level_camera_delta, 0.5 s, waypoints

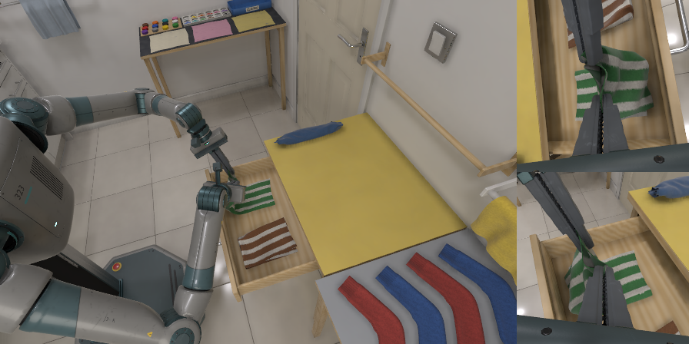R -161 818 619, 10 69 71, 98 5 -19, 3. L -186 826 688, 41 88 -25, -90 34 -27, 3. Base. Camera 1641, -7 77 63, 100 9 0

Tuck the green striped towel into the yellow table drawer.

R568552528489563533498 L564550525494502501499 B500500500
